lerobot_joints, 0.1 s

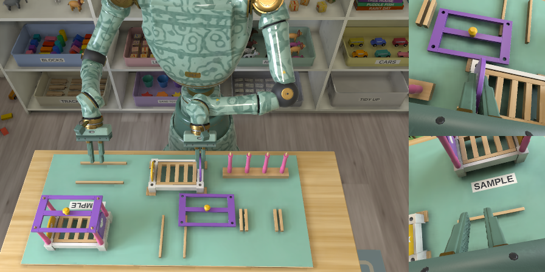R joints 15 30 -15 108 50 -87 -140, 509 -280 150, 57 9 -82, 14 -99 -1, 23. L joints 49 23 -83 104 43 -105 -58, 459 76 114, 58 9 -81, 14 -99 0, 5. Torso joints 383. Base. Camera 1188 223 1273, -59 -11 -80, -15 99 -2
{"right_j1.pos": 14.6, "right_j2.pos": 30.4, "right_j3.pos": -15.1, "right_j4.pos": 108.2, "right_j5.pos": 50.3, "right_j6.pos": -86.7, "right_j7.pos": -140.0, "right_grip.pos": 21, "left_j1.pos": 48.8, "left_j2.pos": 22.9, "left_j3.pos": -82.9, "left_j4.pos": 103.8, "left_j5.pos": 43.4, "left_j6.pos": -105.5, "left_j7.pos": -58.3, "left_grip.pos": 4, "t1.pos": 383.5, "forward.pos": 0.0, "left.pos": 0.0, "turn_left.pos": 0.0}

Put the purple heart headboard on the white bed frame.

{"right_j1.pos": 14.5, "right_j2.pos": 30.4, "right_j3.pos": -15.1, "right_j4.pos": 108.2, "right_j5.pos": 50.3, "right_j6.pos": -86.7, "right_j7.pos": -140.0, "right_grip.pos": 21, "left_j1.pos": 48.6, "left_j2.pos": 22.6, "left_j3.pos": -83.3, "left_j4.pos": 103.3, "left_j5.pos": 42.8, "left_j6.pos": -104.8, "left_j7.pos": -58.3, "left_grip.pos": 0, "t1.pos": 383.5, "forward.pos": -0.1, "left.pos": 0.1, "turn_left.pos": 0.0}
